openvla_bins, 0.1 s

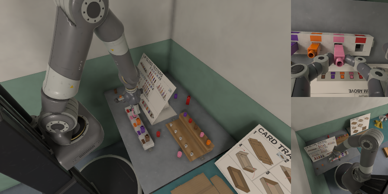R -72 76 942, 2 66 75, -43 -67 60, 17, tips 0 -22 176, 30 95 176, 0 19 178, -30 94 176. Base. Camera 831, -3 -70 -72

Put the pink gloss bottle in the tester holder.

128 132 132 128 128 128 4 128 128 128 128 128 128 128 128 128 128 128 128 128 128 128
